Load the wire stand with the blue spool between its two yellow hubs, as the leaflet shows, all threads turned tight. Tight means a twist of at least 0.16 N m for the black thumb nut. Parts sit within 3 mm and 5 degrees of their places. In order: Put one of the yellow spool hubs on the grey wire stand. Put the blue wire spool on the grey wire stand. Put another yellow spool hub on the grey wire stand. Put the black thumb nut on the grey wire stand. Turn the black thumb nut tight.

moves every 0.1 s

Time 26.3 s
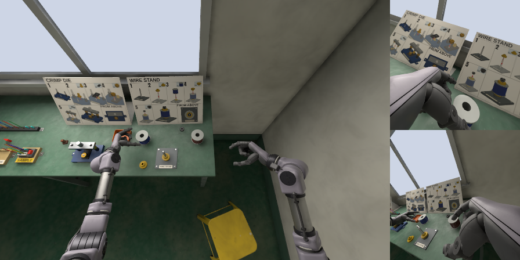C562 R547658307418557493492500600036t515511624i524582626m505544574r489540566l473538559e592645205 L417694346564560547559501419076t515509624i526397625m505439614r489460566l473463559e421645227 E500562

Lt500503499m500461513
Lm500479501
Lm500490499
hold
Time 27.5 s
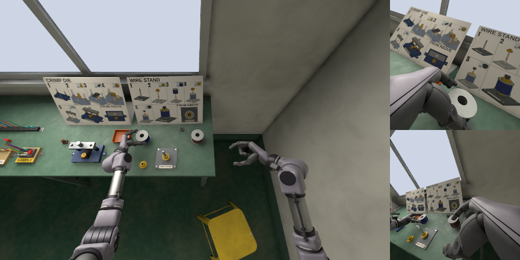C562 R547658307418557493492500600036t515511624i524582626m505544574r489540566l473538559e592645205 L423702350561560552565501424087t515503625i525404627m505399626r489460566l473463559e429646232 E500562

L505510505t500498499i500501498r500500501
L504507504t500494500i500505499m500506500
L502503502t500492500m500507500
Lt500490500i500505499m500510500
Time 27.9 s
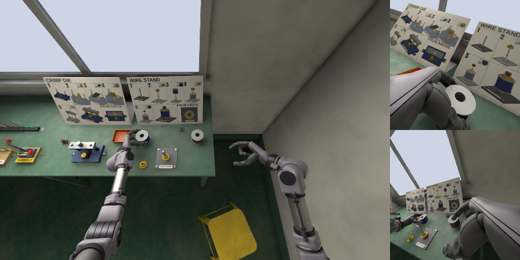C562 R547658307418557493492500600036t515511624i524582626m505544574r489540566l473538559e592645205 L424705351560560552565501424079t515500624i525407626m505406625r489460567l473463559e431646235 E500562

Lt500489500i499507499m500511500
Lt500495500i499510500m500506500
Lt500501500i500504500m500501500
Lt500496500m500502499r500500499
Lt501486500i500504500m500506499r500500497l500499498
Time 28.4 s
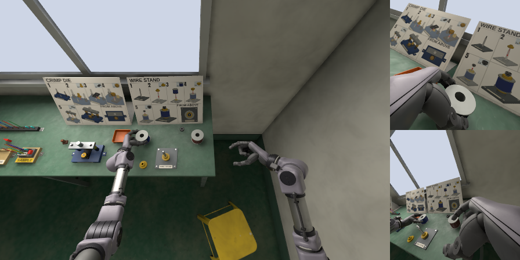C562 R547658307418557493492500600036t515511624i524582626m505544574r489540566l473538559e592645205 L424705351560560552565501424064t515494624i524414625m505415625r489460566l473463559e431646235 E500562

Lt501477498i499508500m500510498l500500497
L500496500t501476498i499510500m500511499r500500497
L500489500t501477497i499511499m500512498r500500497l500500498
L502479499t503477497r500500497l500500498
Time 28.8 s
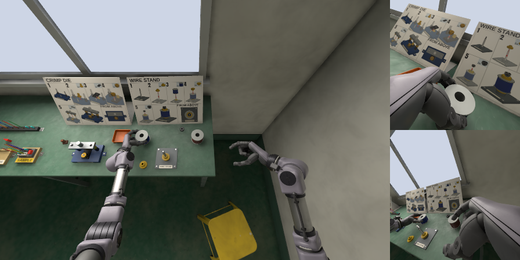C562 R547658307418557493492500600036t515511624i524582626m505544574r489540566l473538559e592645205 L425703351560560552565501424061t513491624i524415626m505415625r489460563l473463556e431646234 E500562

L505472496500501500500r500500497l500500498
L512466491500502500500r500500497l500500498
L519462485501504500500
L524462481501505500500r500499497l500499498
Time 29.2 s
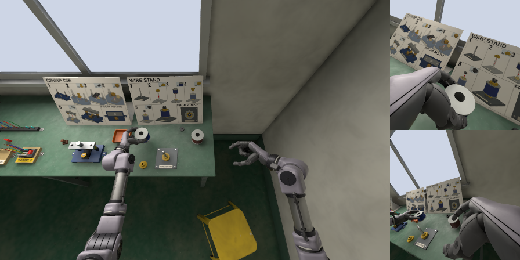C562 R547658307418557493491500600036t515511624i524582626m505544574r489540566l473538559e593645205 L430689347562561550563501422061t514491624i524415625m505415625r489460559l473462554e432649225 E500562

L527465479500506500500
L530467477500507499500
L532470475500508499500t504477497r500499499l500499499
L534477472500508499500
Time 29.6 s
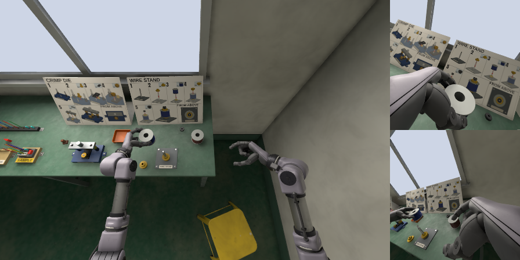C562 R547658307418557493491500600036t515511624i524582626m505544574r489540566l473538559e592645205 L442675337566561545556501417061t514491624i524415625m505415625r488459557l473461552e437651214 E500562

L536485471501508499500
L535493472501508500500r500499499l500499499
L531500476500508500500
L523503483500506499500
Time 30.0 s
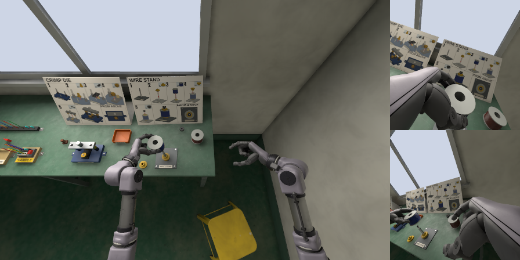C562 R547658307418557493491500600036t515511624i524582626m505544574r489540566l473538559e592645205 L456671325570561538547501412061t515491624i524415625m505415625r488458556l472460551e446652204 E500562

L516503488500504499500
L509501493
hold
L500500500500501500500
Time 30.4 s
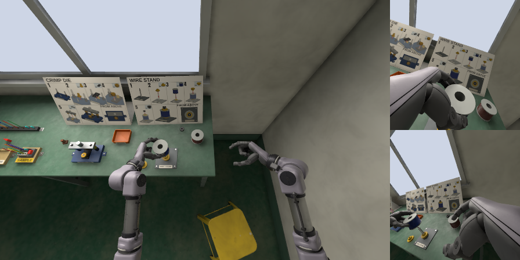C562 R547658307418557493491500600036t515511624i524582626m505544574r489540566l473538559e592645205 L461673321571560536544501410061t515491624i524415625m505415625r488457555l472460551e450652201 E500562

hold
hold
L501503500
L501509500
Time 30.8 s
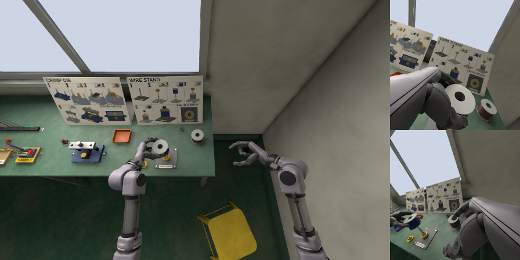C562 R547658307418557493492500600036t515511624i524582626m505544574r489540566l473538559e592645205 L461673321572560535543501410061t515491624i524415625m505415625r488457555l472460551e450652202 E500562

L501517500
L500522500
L499527500
L499531501
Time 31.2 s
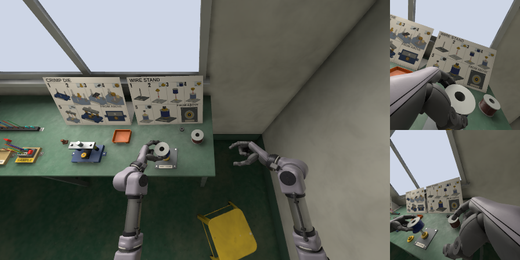C562 R547658307418557493492500600036t515511624i524582626m505544574r489540566l473538559e592645205 L461683321572560535543501410061t515491624i524415625m505415625r488457555l472460551e449652201 E500562

L500528501
L500522500
L499516500
L499514500
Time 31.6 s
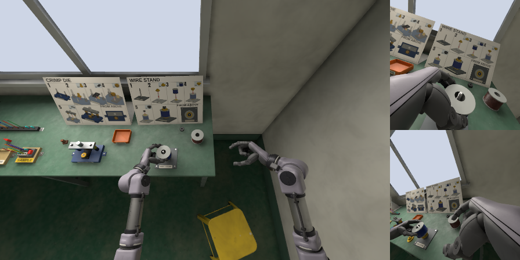C562 R547658307418557493492500600036t515511624i524582626m505544574r489540566l473538559e592645205 L461693321572560535543501410061t515491624i524415625m505415625r488457555l472460551e448652203 E500562

L499511500
L500509500t502478498
L500507500t501490499i500505500m500505499
Lt501500500i500499500m500500501
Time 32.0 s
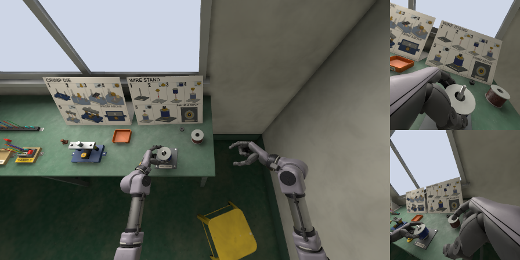C562 R547658307418557493492500600036t515511624i524582626m505544574r489540566l473538559e592645205 L461697322572560535543501410061t515491624i524415625m505415625r488457555l472460551e448652203 E500562

L500501500t500501500m500499500
Li500499500m500499500
Lt499500500i500499500m500499500
Lt500501500i500498500m500498500
Lt500505500i501495500m500495500r500500501l500500501
Lt500508500i501492500m500492500r500501505l500501504
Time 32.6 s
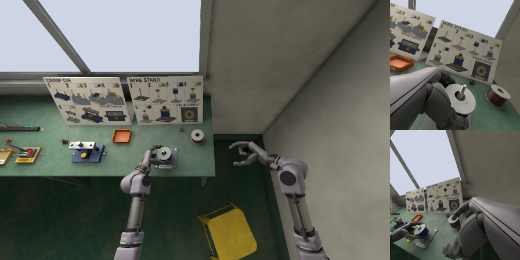C562 R547658307418557493492500600036t515511624i524582626m505544574r489540566l473538559e592645205 L461697322572560535543501410068t515495624i524411625m505412625r488457556l472460551e448652203 E500562

Lt500510500i501491500m500490500r500502507l501502505
Lr500503507l501502506
Lr500501505
Li500499500r500500504l500500503
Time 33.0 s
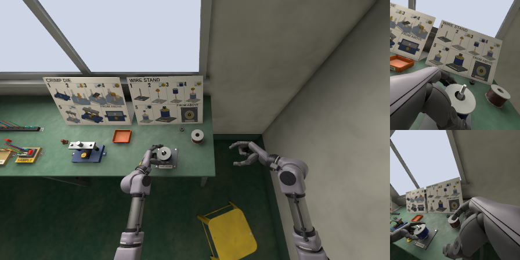C562 R547658307418557493492500600036t515511624i524582626m505544574r489540566l473538559e592645205 L461698321572560535543501410087t515505624i525403625m505402625r489460564l473462558e448652203 E500562

L497497499l500500502
L492493496
L484488492
L477483489499500501500i500501500
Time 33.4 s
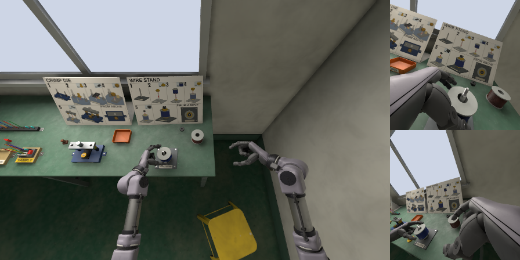C562 R547658307418557493491500600036t515511624i524582626m505544574r489540566l473538559e592645205 L458695320571560535543501410088t515505624i525402625m505402625r489460566l473462560e445652201 E500562

L468484486497498503500t500496500i500505500m500504500
L461490485494495506500t500492500i499508500m500507500
L457496485492492508500t500490500i499510500m500510500
L454498485490491509500t500489500i499510500m500511500
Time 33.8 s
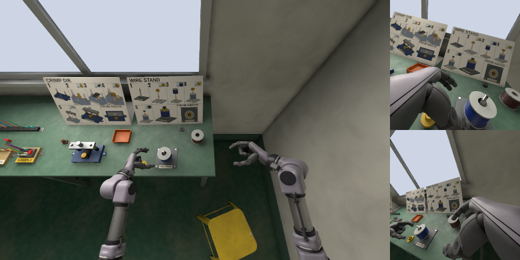C562 R547658307418557493491500600036t515511624i524582626m505544574r489540566l473538559e593645205 L441690314564569535550498413073t515498624i524410625m505409625r489460566l473462560e433650194 E500562

L458499486491492509500t500489500i499511500m500511500
L464499488492493508500t500496500i499506500m500505500
L473501491494494506500t500496500i500504500m500505500
L481501494496496504500t500501500i500501500m500501500
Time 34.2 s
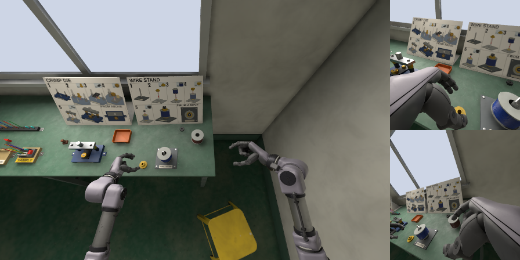C562 R547658307418557493491500600036t515511624i524582626m505544574r489540566l473538559e593645205 L425690308552579532559494419055t515489624i524419625m505418625r489460566l473462560e423647191 E500562

L489500497498498503500t500494500i500503500m500503500r500500499l500500499
Lt500499500i500501500r500501500l500501500
Lt500498500i500501500l500501500
Li500499500r500500501l500500501
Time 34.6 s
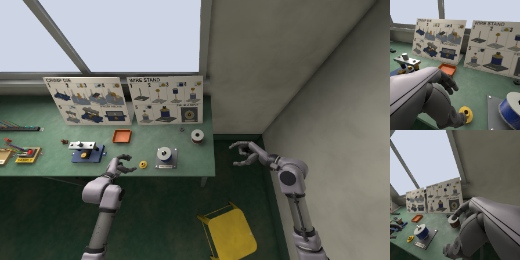C562 R547658307418557493492500600036t515511624i524582626m505544574r489540566l473538559e592645205 L422690307550581531560494421050t515486625i523421625m505421625r489460566l473463559e422646191 E500562

hold
Li500498501m500501499
Lt500507501i501491502m500513493
Lt500516501i502483501m500529477
Lt500521499i502482499m500532459
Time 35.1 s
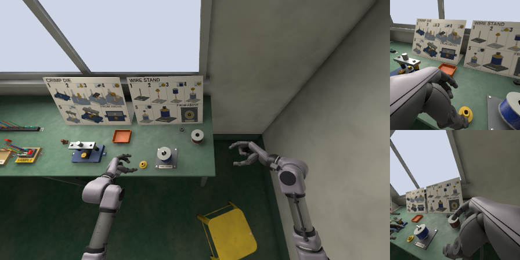C562 R547658307418557493492500600036t515511624i524582626m505544574r489540566l473538559e592645205 L422690307550581531560494421057t515497626i525408627m505443610r489460567l473463560e422646191 E500562

Lt500517498i501484498m500521462
Lt500512498
Lm500503491
Lm500501494
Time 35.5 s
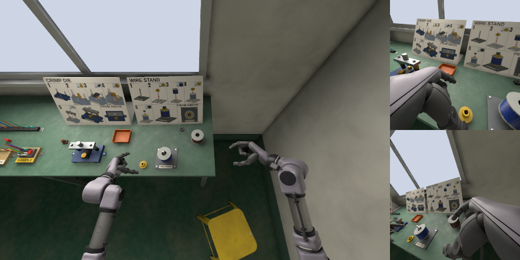C562 R547658307418557493492500600036t515511624i524582626m505544574r489540566l473538559e592645205 L422690307550581531560494421070t515512623i526396625m505457578r489460567l473463560e422646191 E500562

Lm500500495
Lm500499497
L500503500t500491502i499506501
L502507501t500488502i499510501
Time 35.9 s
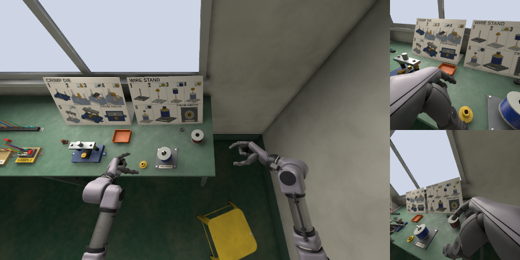C562 R547658307418557493492500600036t515511624i524582626m505544574r489540566l473538559e592645205 L423691307550581531560494421065t515508624i525399626m505457574r489460567l473463560e422646191 E500562

L503510502t500486501i499512500
L504512502t500488500i499511500
L504512502t500490500i499510500
L503513501t500490500i499510500
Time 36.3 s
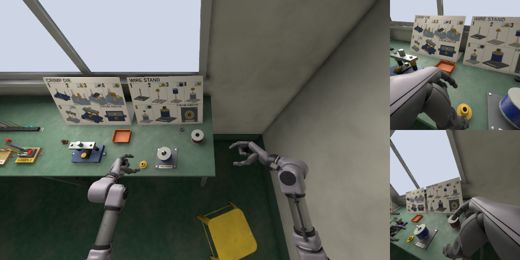C562 R547658307418557493492500600036t515511624i524582626m505544574r489540566l473538559e592645205 L424696308550581531560494421042t515493625i524414626m505457574r489460567l473463560e425648192 E500562

L503512502t500494500i500505500
L504512502i500505500
L504512502t500498500i500504500
L503512502t500498500
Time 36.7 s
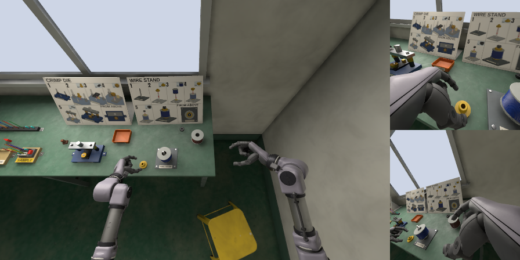C562 R547658307418557493492500600036t515511624i524582626m505544574r489540566l473538559e592645205 L426702309550581531560494421034t515488625i523420626m505457574r489460567l473463560e429649194 E500562

L503512502t500498500
L503512502i500503500r500500499l500500499
L503512502t500495499i499508499m500500497r500500497l500500497
L503512502t500499500i500499500m500499500r500500499l500500499
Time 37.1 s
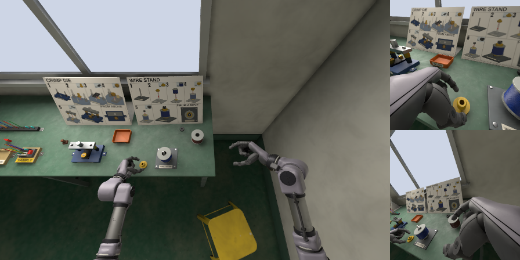C562 R547658307418557493492500600036t515511624i524582626m505544574r489540566l473538559e592645205 L427707310550581531560494420028t515484624i523426625m505457573r489460565l473463558e431650196 E500562

L503511502i500497500m500500501r500500501l500500501
L503511502
L503510502t500497500i500505500r500500501l500500501
L503510502t500495500i500505500
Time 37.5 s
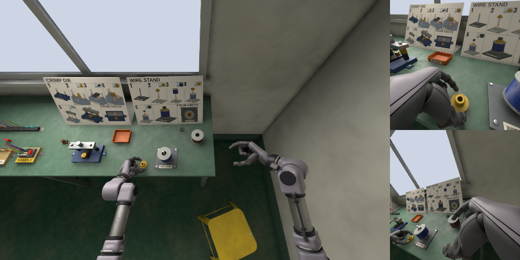C562 R547658307418557493492500600036t515511624i524582626m505544574r489540566l473538559e592645205 L428711311550581531560494421028t515484624i523424625m505457575r489460566l473463560e434650198 E500562

L502508501t500495500
Lt500495500i500504500
Lt500498500i500502500
Lt500493499i500506499m500500497r500500498l500500498
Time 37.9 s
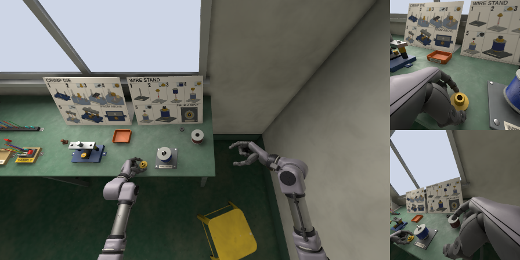C562 R547658307418557493492500600036t515511624i524582626m505544574r489540566l473538559e592645205 L429713311550581531560494420025t516482625i523427626m505457574r489460566l473463560e434650199 E500562

Lr500500497
Lt500491499i500507499m500500497l500500497
Lm500500497r500500497
L500497500t499492499m500500497r500500497l500500498
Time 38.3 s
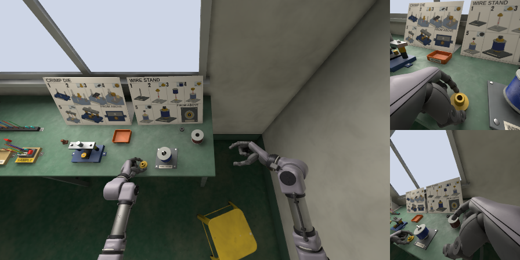C562 R547658307418557493492500600036t515511624i524582626m505544574r489540566l473538559e592645205 L429712311550581531560494420024t516482625i523428625m505457570r489460562l473463557e434650199 E500562

L500490500m500500497l500500498
L503481500499500497500m500500497r500500497l500500498
L510473501497502493500t502495499i500504499r500499498l500499498
R498499501502499501500 L518468503495505487500
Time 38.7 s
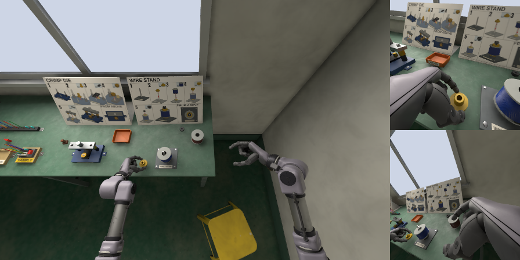C562 R547658307418557493491500600036t515511624i524582626m505544574r489540566l473538559e592645205 L432703311556578528558487420024t514481624i523427626m505456567r488459559l473462554e433650198 E500562

R495497502505498502500 L527466505493507480500r500499500
R491494503509496504500 L533465506492509475500m500500501r500500501
R487492504514493507500 L535464506491509473500i500506499
R483489505518491509500 L536464506491509473500t500494499i499507499m500499500
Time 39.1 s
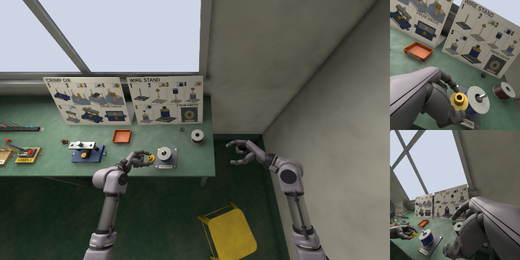C562 R542655308414552495484482597036t515511624i524582626m505544574r489540566l473538559e592645206 L447688313583555512539459417024t515481624i523427625m505456568r488459560l473462554e427649203 E500562

R480487507521489510500 L537464506491510473500t500493499m500499499r500499499l500499499
R479486507523488510500 L536466506491510473500m500499498r500499498
R477485508524488511500 L537465506491510473500t501492499i499507499m500500498
R478486508523489511500 L537466506491510473500
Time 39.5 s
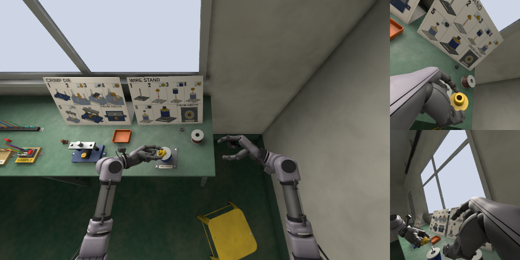C562 R532648312408540496474448581036t515511624i524582626m505544574r489540566l473538559e589647213 L464672315598520494508439421024t514481624i523427626m505456565r488458558l472461553e424648213 E500562

R477486508523488512500 L539465505491510473500m500500499r500500499l500500499
R478486508523488511500 L538466505491509473500
R478486508523488511500 L539466505491509473500
R477486508523488511500 L540466506491509473500
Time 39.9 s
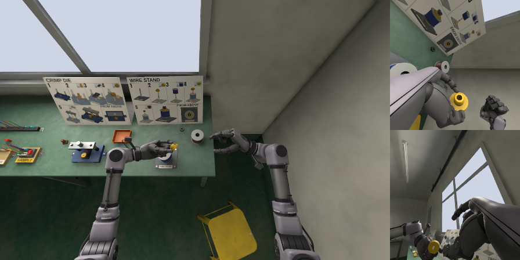C562 R522642315404526491473420553036t515511624i524582626m505544574r489540566l473538559e580647226 L481656316596479481472433431024t514481624i523427626m505455565r488458557l472461552e429648223 E500562

R477485508524488511500 L540466506491509474500
R479486508522489510500 L537468505492509476500t502493499
R482489507518490508500 L533473503493508479500
R485491505514492506500 L527478503494506482500
